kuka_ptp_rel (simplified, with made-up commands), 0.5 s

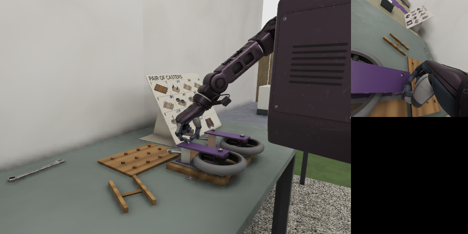R joints 113 37 -137 115 98 -16 -6, 437 -53 79, 1 -1 -100, 32 95 0, 3, tips 15 27 90, 15 48 92, 6 37 54, -8 34 48, -18 34 44. Torso joints 641. Base. Camera -88 435 307, 75 -63 -21, -64 -77 1

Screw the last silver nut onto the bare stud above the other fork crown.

PTP_REL {A1 -12.22, A2 7.05, A3 17.42, A4 9.85, A5 -46.22, A6 -27.60, A7 61.79}
GRIP(0.1)
SET_middle({middle_x 0.0, middle_y 1.0, middle_z -1.2})
SET_ring({ring_x 0.3, ring_y 0.9, ring_z -1.1})
SET_little({little_x -0.2, little_y 1.0, little_z -1.1})
